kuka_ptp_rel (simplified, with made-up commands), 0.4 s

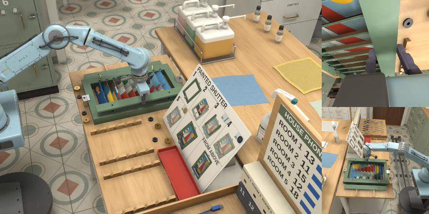R joints -1 56 -27 63 2 78 -46, 703 -130 920, 0 0 -100, -2 -100 0, 43. Torso joints 495. Base. Camera 329 -1312 1968, 28 69 -67, 93 -36 2

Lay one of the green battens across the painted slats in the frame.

PTP_REL {A1 0.14, A2 0.95, A3 0.05, A4 -0.68, A5 -0.30, A6 0.39, A7 0.07}
GRIP(33.7)
